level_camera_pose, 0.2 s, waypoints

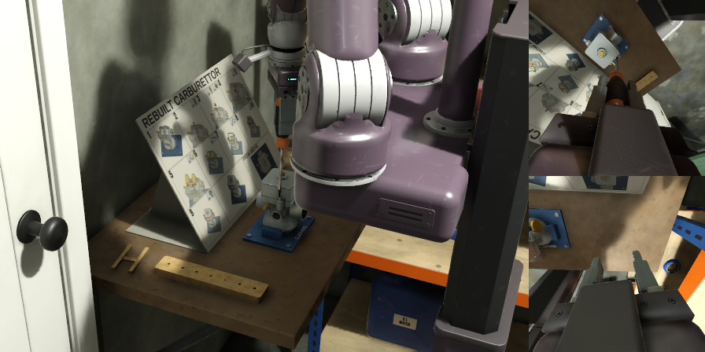R 139 680 1517, 0 100 -1, 18 1 98, 50. L 53 585 1275, 0 100 -1, 20 -1 -98, 32. Base. Camera 852, 1 48 88, 100 -3 0
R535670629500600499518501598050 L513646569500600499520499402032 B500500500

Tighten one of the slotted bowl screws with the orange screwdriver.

L513646569500600499562499422023
